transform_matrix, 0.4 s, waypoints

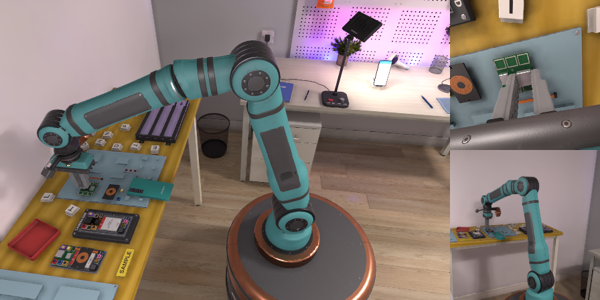R 716 264 35, 0 0 -100, 98 19 0, 17. Camera 63 769 809, 24 -70 -67, -95 -32 0
matrix: -0.195 0.981 0.003 0.716 0.981 0.195 -0.003 0.264 -0.004 0.002 -1.000 0.035; gripper: 0.017

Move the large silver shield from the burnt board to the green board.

matrix: -0.195 0.981 0.002 0.716 0.981 0.195 -0.003 0.264 -0.004 0.002 -1.000 0.033; gripper: 0.012
